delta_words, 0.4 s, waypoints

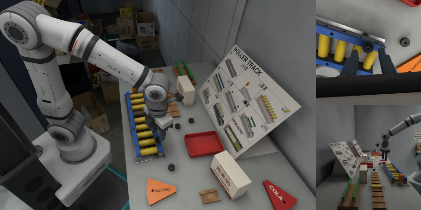R -4 586 453, 1 100 -1, 60 -1 -80, 38. Base. Camera 683, -1 69 72, 100 1 0

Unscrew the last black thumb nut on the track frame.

R right 1 down 33 away 1 cw 2 B500500500
